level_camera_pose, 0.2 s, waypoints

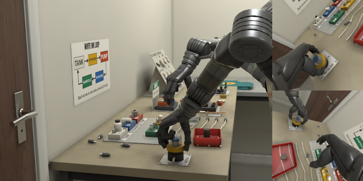R 161 291 1447, 0 100 0, -83 0 -56, 80, tips 15 -1 125, 24 94 125, 6 94 126, -10 40 66, -22 39 60. L 120 393 1210, 4 100 5, 82 0 -58, 61, tips 15 -9 124, 24 -84 125, 7 -85 126, -10 -40 66, -22 -39 59. Base. Camera 445, 0 17 99, 100 2 0
R540573612500600500417500444080t500500500i500500500m500500500r500500500l500500500 L530598552504600505582500442061t500500500i500500500m500500500r500500500l500500500 B500500500

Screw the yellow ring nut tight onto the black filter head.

Rt500499500 L530598552499600507600500507061
